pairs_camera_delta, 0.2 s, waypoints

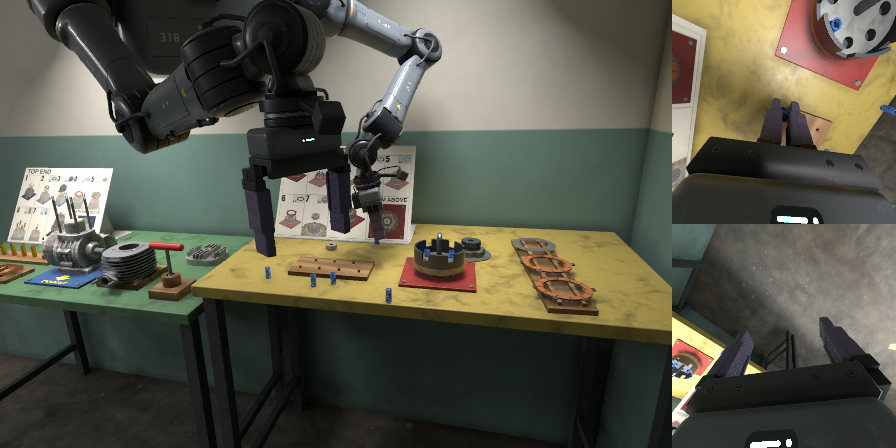R -36 10 505, 8 95 29, -79 23 -57, 94. L 110 24 1098, 24 94 26, -9 29 -95, 12. Base. Camera 431, -4 -96 -29

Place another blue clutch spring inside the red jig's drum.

R: position x=+0 y=+0 z=+0 | L: position x=+38 y=-8 z=-34 rotation rx=+0.3 ry=-0.8 rz=-0.6 grip=-12 | base forward=+0 left=+0 turn_left=+0.0
